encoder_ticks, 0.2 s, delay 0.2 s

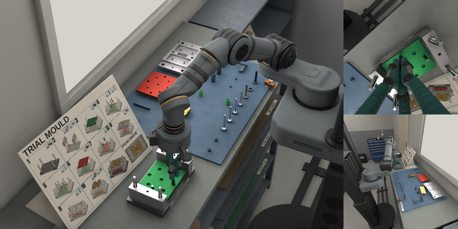R joints 8 -79 52 64 -21 75 46, 370 426 85, 0 0 -100, -7 100 0, 6. Torso joints 782. Base. Camera -127 1411 1331, 34 -66 -67, -89 -45 -1
2139,1148,2636,2778,1806,2905,2572,6,782,0,0,2048

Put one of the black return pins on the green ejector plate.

2146,1139,2648,2782,1812,2885,2582,0,782,0,0,2048
